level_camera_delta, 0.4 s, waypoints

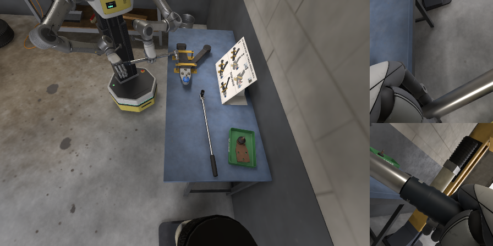R -359 911 893, 27 88 -38, 46 -47 -76, 18, tips 16 34 134, 24 68 135, 6 68 135, -11 68 131. L -207 874 1017, -26 85 46, -49 -52 70, 0, tips 17 -42 132, 21 -56 134, 6 -55 133, -11 -61 132. Base. Camera 1025, 6 87 50, 100 -7 0

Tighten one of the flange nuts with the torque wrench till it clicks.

R475558530500500500501t500500500i500500500m500500500 L478554525528501520500t502473487i500517492m499505498r499507497 B500500500
